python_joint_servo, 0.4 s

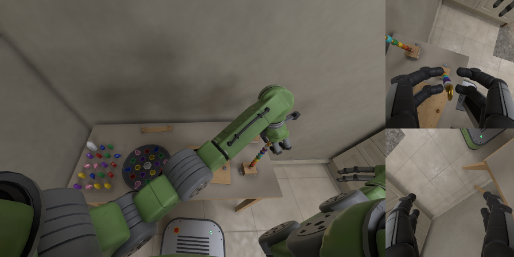R joints 63 4 80 23 129 136 6, 300 -634 219, 0 0 -100, 51 86 0, 126, tips 18 -74 147, 18 74 147, -18 74 147, -18 -74 147. L joints -49 22 70 18 50 -112 109, 430 -301 285, 1 -38 -93, -93 -33 12, 21, tips 18 19 131, 18 -18 130, -18 -19 131, -18 19 131. Torso joints 779. Base. Camera 105 0 816, 58 4 -81, 6 -100 0
right.servo_j([1.104, 0.073, 1.401, 0.397, 2.244, 2.380, 0.109])
right.gripper.move(0.126)
right.move_thumb(0.018, -0.074, 0.147)
right.move_index(0.018, 0.074, 0.147)
right.move_middle(-0.018, 0.074, 0.147)
right.move_ring(-0.018, -0.074, 0.147)
left.servo_j([-0.861, 0.380, 1.220, 0.314, 0.877, -1.956, 1.910])
left.gripper.move(0.021)
left.move_thumb(0.018, 0.019, 0.131)
left.move_index(0.018, -0.018, 0.130)
left.move_middle(-0.018, -0.019, 0.131)
left.move_ring(-0.018, 0.019, 0.131)
torso.move(0.779)
base.move(0.000, 0.000, 0.000)

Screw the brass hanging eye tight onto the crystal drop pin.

right.servo_j([1.104, 0.076, 1.409, 0.391, 2.239, 2.389, 0.103])
left.servo_j([-0.919, 0.649, 0.997, 0.216, 0.811, -2.123, 2.234])
left.move_thumb(0.018, 0.019, 0.130)
left.move_ring(-0.018, 0.018, 0.131)
torso.move(0.776)
